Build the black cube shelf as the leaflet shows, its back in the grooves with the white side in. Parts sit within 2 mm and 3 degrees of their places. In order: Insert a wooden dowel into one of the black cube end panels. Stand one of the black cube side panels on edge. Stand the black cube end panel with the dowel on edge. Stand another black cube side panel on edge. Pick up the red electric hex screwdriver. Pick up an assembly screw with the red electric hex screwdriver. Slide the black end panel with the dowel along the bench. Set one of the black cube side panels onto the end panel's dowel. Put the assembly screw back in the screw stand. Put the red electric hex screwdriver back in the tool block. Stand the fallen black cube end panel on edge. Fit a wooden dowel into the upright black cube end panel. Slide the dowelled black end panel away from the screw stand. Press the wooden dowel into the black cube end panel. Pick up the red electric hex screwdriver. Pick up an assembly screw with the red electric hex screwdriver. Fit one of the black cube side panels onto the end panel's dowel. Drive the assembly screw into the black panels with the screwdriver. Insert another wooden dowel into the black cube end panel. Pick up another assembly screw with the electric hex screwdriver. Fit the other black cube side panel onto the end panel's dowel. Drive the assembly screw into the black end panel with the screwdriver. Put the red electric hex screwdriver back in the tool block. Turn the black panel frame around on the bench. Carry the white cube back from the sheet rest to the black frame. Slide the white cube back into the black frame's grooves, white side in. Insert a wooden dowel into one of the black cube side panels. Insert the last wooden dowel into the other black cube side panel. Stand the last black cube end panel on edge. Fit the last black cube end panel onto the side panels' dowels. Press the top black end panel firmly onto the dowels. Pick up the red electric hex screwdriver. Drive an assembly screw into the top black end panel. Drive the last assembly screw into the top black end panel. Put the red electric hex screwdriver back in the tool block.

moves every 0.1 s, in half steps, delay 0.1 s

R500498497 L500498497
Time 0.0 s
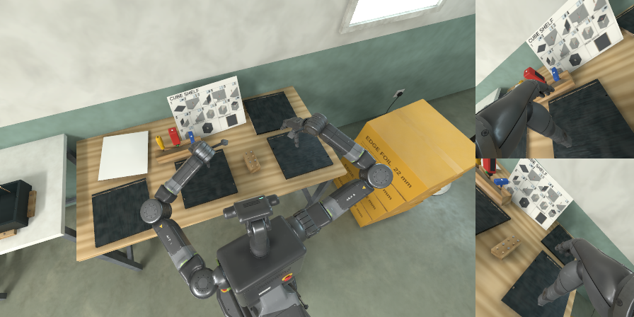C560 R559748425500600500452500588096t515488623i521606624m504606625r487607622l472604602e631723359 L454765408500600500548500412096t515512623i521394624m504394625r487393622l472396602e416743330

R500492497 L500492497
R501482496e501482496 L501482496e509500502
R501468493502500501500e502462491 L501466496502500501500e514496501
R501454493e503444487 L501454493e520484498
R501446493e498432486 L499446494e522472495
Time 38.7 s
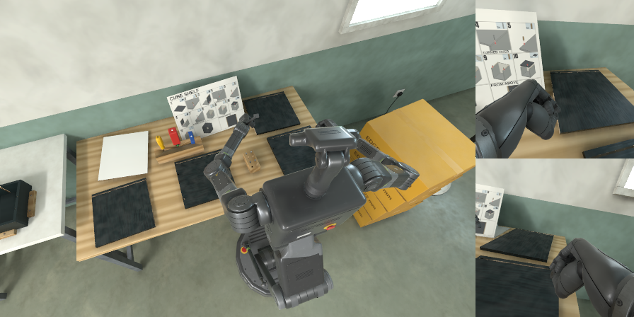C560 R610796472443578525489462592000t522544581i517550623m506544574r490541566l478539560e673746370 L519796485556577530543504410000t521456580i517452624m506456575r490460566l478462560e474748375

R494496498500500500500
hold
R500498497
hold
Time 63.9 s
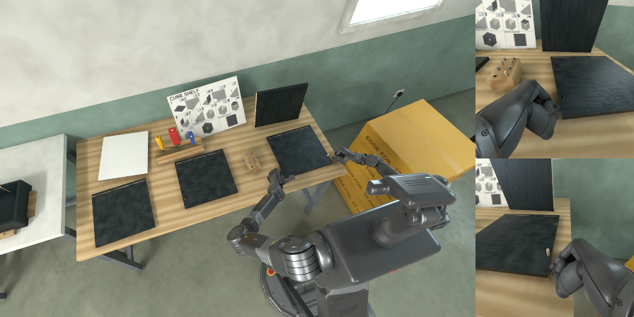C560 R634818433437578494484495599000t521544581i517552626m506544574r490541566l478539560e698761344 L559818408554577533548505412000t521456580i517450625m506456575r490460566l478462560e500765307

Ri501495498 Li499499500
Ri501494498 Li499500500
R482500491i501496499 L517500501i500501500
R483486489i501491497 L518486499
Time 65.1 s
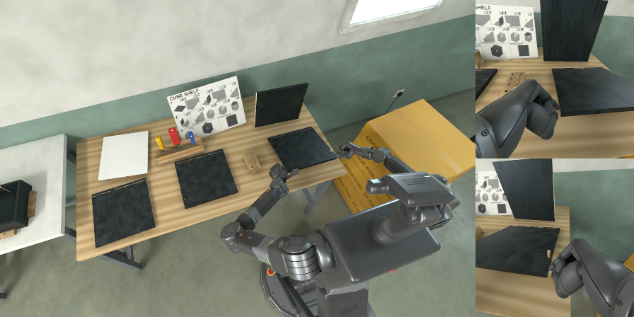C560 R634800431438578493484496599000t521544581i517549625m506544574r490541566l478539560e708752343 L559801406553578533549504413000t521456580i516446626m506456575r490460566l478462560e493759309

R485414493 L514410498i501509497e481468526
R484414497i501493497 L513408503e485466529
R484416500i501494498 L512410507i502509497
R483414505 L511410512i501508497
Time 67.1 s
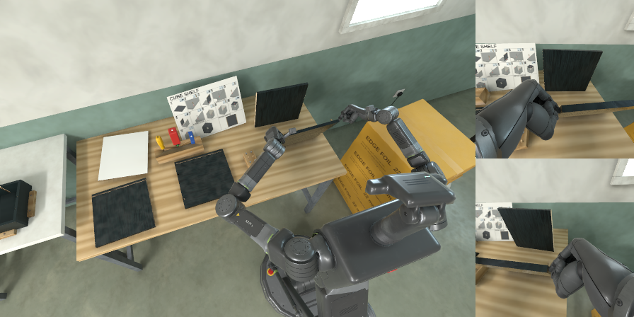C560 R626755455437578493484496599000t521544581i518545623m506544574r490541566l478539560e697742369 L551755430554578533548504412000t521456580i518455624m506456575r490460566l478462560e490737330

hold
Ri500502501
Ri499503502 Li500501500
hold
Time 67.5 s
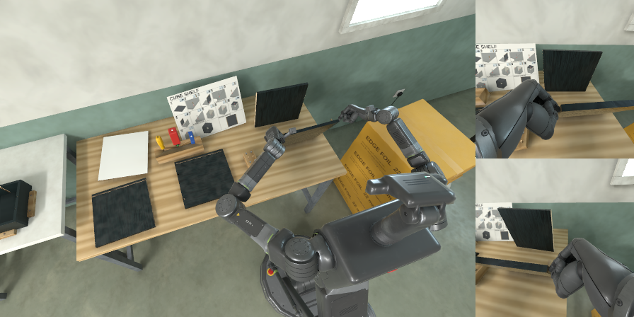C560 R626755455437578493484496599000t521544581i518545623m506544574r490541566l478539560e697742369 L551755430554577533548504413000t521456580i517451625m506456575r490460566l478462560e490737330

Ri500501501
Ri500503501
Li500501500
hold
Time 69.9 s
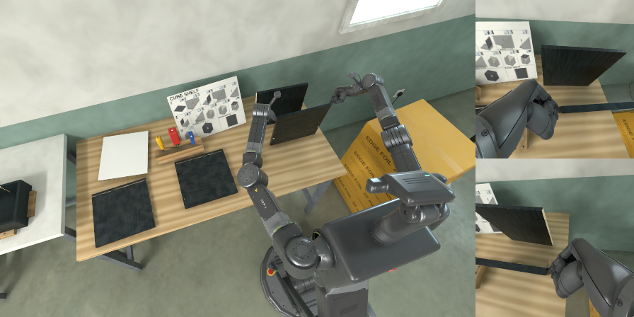C560 R619752479447577465485533593000t521544581i518541622m506544574r490541566l478539560e658713396 L544751454563577505546468417000t521456580i517453624m506456575r490460566l478462560e511718353

hold
hold
Ri500501500 L517500498
hold
Ri500502501
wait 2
Ri500501500
hold
Ri500502501
R479496488496500502500i500501501 L518500494497502497500
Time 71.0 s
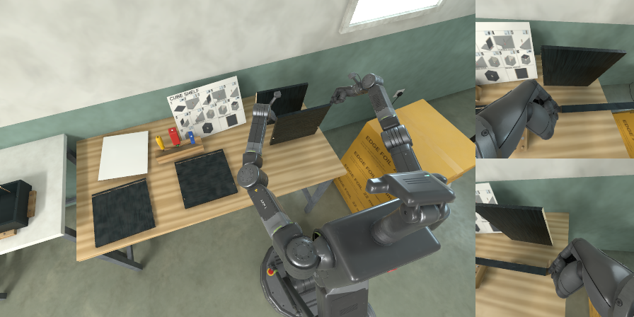C560 R619752479447577465486533593000t521544581i519541621m506544574r490541566l478539560e658714396 L544751454563577505546468417000t521456580i517452625m506456575r490460566l478462560e511718353

R481496482493500499500 L520500488494502498500
R483496476488498498500 L522498482491504495500i500499500
R487496472487498497500 L523498475487504494500
R484494472488498498500 L522498476488504493500i500499500
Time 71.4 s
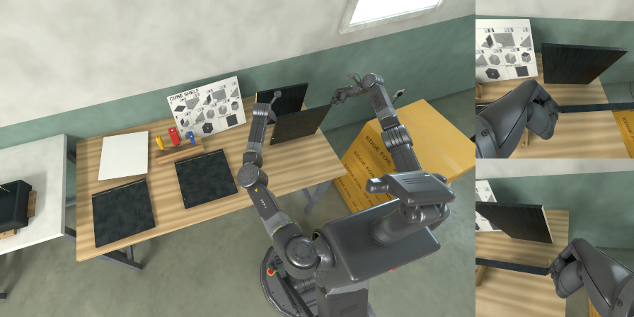C560 R620752477448576462486536592000t521544581i518542622m506544574r490541566l478539560e658714396 L544751453564577503546465419000t521456580i517451625m506456575r490460566l478462560e511717353

R486494476490500500500 L521496481491502495500
R485494480i500499499 L520494488495502496500
L519494492
R483496489499498502500
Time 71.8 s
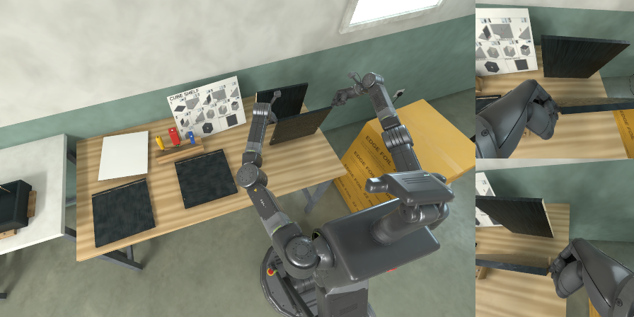C560 R620752474449575457487542590000t521544581i518544623m506544574r490541566l478539560e660714395 L545752449565576497545458421000t521456580i517452625m506456575r490460566l478462560e511717353

R483496492i500498499
hold
hold
Ri500497499
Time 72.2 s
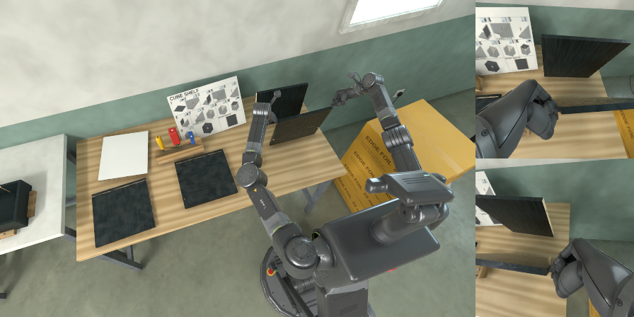C560 R620752474449574457487543589000t521544581i518544623m506544574r490541566l478539560e659714395 L545751449565576497545458422000t521456580i517451625m506456575r490460566l478462560e511717353

hold
Ri501496498
Ri501495497
Ri501494497
Ri501495498 Li500500501
hold
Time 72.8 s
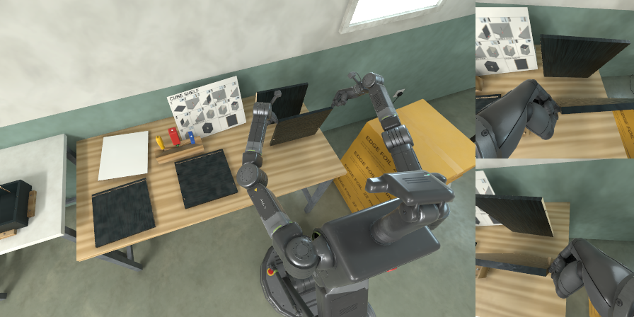C560 R621752474449574457487543589000t521544581i518543622m506544574r490541566l478539560e660714395 L545751449565576497545458421000t521456580i517451625m506456575r490460566l478462560e511717353

Ri501494497 Li500501500
Li501504498
Ri501494497
Li501506498
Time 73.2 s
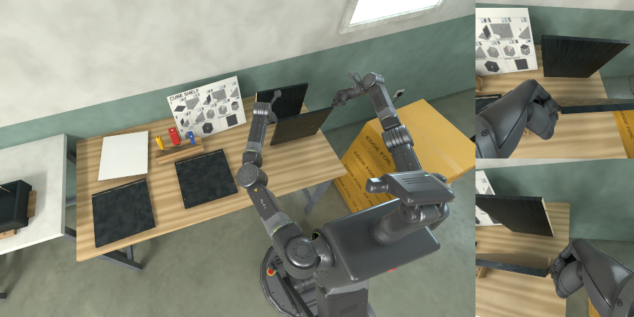C560 R621752474449574457487543589000t521544581i519541621m506544574r490541566l478539560e660714395 L545751449565576497545458421000t521456580i517449625m506456575r490460566l478462560e511717353

R479492494 L517496498i501503499
R477490500506500505500i500496498 L517494504507502498500i501503499
R477490507511500506500i500499500 L514494511513502500500
R476490514518498507500 L513492518517504501500i501504499
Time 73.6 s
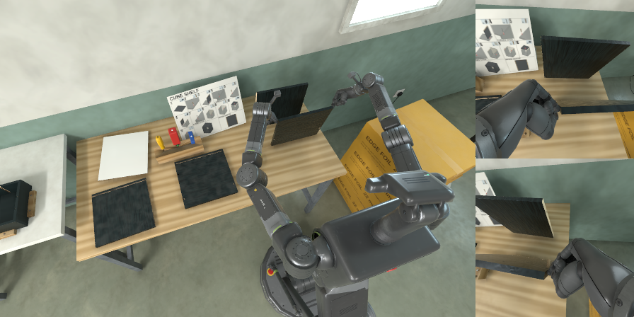C560 R620752475448575458487541590000t521544580i519535618m506544574r490541566l478539560e659714395 L544751450565576499546460421000t521456580i517449625m506456575r490460566l478462560e511717353

R474490520521498506500i501500500 L511492524520504504500
R472490521522500508500i500502501 L510492526523502503500i501505499
R471492520521500509500i500501500 L508494525523502503500i501505499
R473490517519500508500i499500500 L510496523522502502500i501505498
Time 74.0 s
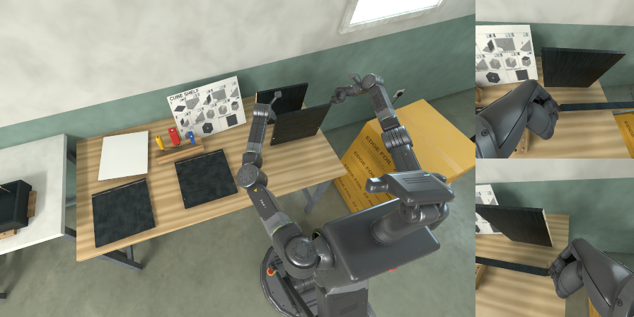C560 R619752479447577466485531594000t521544580i519538620m506544574r490541566l478539560e659715395 L543751455562578506547470417000t521456580i517449625m506456575r490460566l478462560e511718353

R476492514518500507500i499500500 L511494519519502502500i501507498
R477492510513500506500 L514494514514502501500i501505498
R479494504511500506500 L517492508511504499500i501505498
L519492505507504498500i501506498
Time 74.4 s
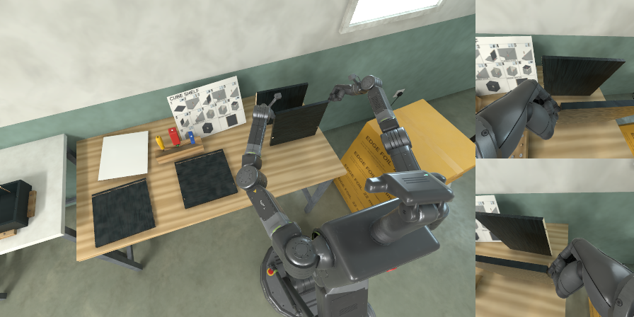C560 R617751484444579475485520597000t521544581i518541621m506544574r490541566l478539560e660717395 L542751459560579515548481414000t521456580i517451625m506456575r490460566l478462560e511720352

Li501505499
R482494493 Li501506498
Li501508497
Ri499499500
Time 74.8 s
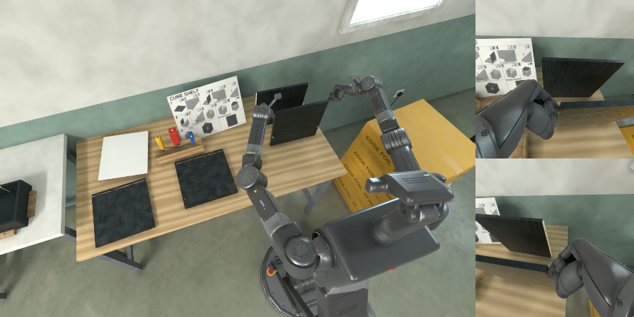C560 R617751485443579477485517597000t521544581i519540621m506544574r490541566l478539560e660718395 L542751460560579517547483414000t521456580i517451625m506456575r490460566l478462560e511720352

Li501506498
Ri499499499 Li501506498
Ri500497498 Li501504498
Ri499499499
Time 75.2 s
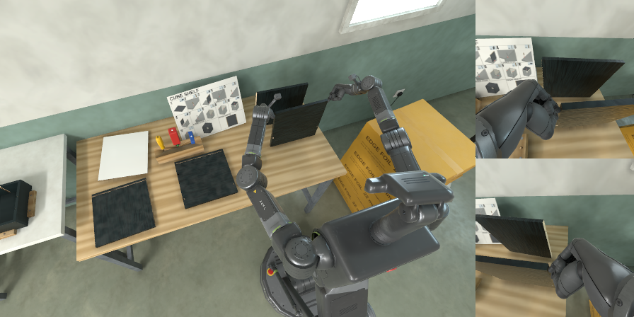C560 R617751485443579477485517597000t521543580i518543623m506544574r490541566l478539560e660717395 L541751460560579517547482414000t521456580i517453624m506456575r490460566l478462560e511720352

Ri499501500 L520492498i501504499
Ri498502500 Li501505498
R483498492 Li501503499
Ri498502500
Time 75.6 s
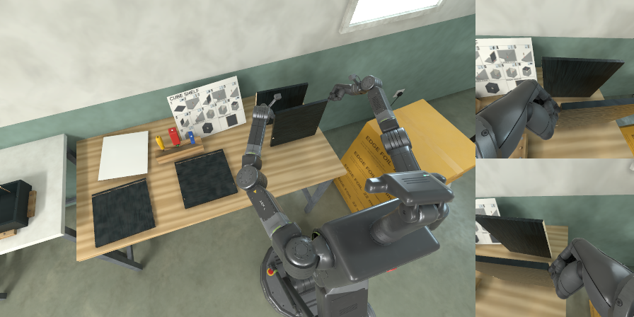C560 R617751485443579477485517597000t521543580i518544623m506544574r490541566l478539560e660717395 L541751460560579517547483414000t521456580i517452625m506456575r490460566l478462560e511720352

Ri498502500
Ri498502500 Li501505498
Ri498503500
L521492499
Ri497503501 Li501506498
Ri497503501 Li501505498
Ri498501500 Li501506498
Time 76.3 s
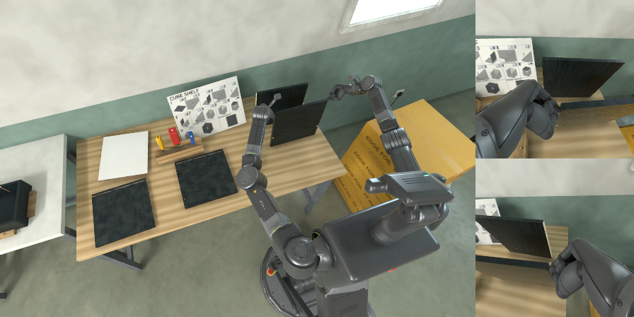C560 R617750485442579477485517597000t521543580i518545624m506544574r490541566l478539560e660717395 L541751460560579517547483414000t521456580i517452625m506456575r490460566l478462560e511720352

Ri498501500 Li501505498
hold
Ri499499500
Li501504499
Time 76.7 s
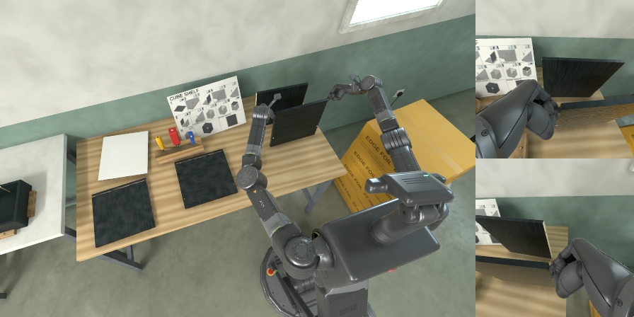C560 R617750485442579478485517597000t521544581i517547624m506544574r490541566l478539560e660717395 L541751460560579517547483414000t521456580i518454624m506456575r490460566l478462560e511720352

Ri498500500
Ri498501500 Li500502499
hold
Li501503499
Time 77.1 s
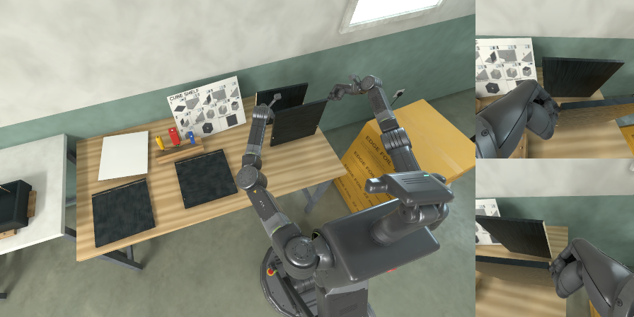C560 R617750485442579478485517597000t521544580i517547624m506544574r490541566l478539560e660717395 L541751460560579517547483414000t521456580i517452624m506456575r490460566l478462560e511720352

Ri498502500 Li501505498
hold
Ri497503501 Li501505498
Li501506498
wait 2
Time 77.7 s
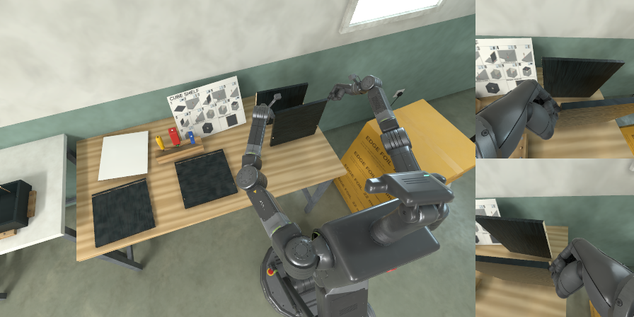C560 R617750485442579478485517597000t521544581i517548625m506544574r490541566l478539560e660717395 L541751460560579517547483414000t521456580i517451625m506456575r490460566l478462560e511720352

Ri498501500 Li501505498
Ri498500500
Li501503499
hold
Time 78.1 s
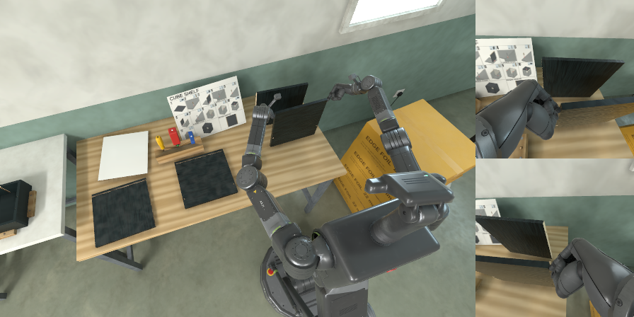C560 R617750485442579478485517597000t521544581i517549625m506544574r490541566l478539560e660717395 L541751460560579517547483414000t521456580i517454624m506456575r490460566l478462560e511720352

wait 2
Ri498499500 Li500502499
hold
Ri499499499 Li500502500
hold
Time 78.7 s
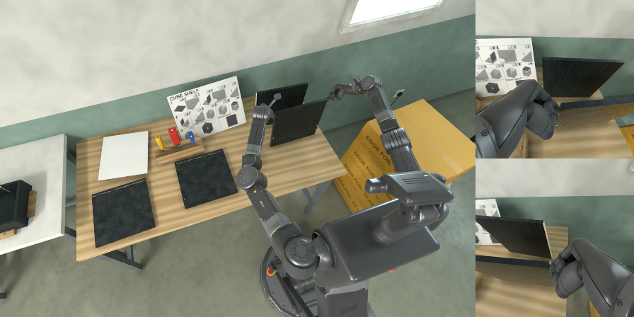C560 R617750485442579478485517597000t521544581i517548625m506544574r490541566l478539560e660717395 L541751460560578517547483414000t521456580i517453624m506456575r490460566l478462560e511720352

Ri498501500
Li501504499
Li501502499
Ri498502501 Li501504499
Li501505498
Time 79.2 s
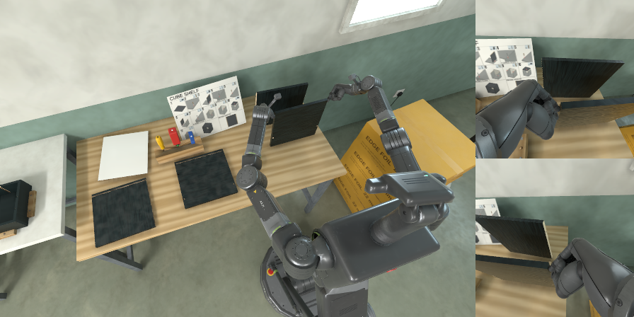C560 R617750485442579478485517597000t521544580i517547624m506544574r490541566l478539560e660717395 L541751460560578517547483414000t521456580i517450625m506456575r490460566l478462560e511720352

Li501507498
Li501506498
Ri499500500
Ri499499500 Li501506498
Li501507498
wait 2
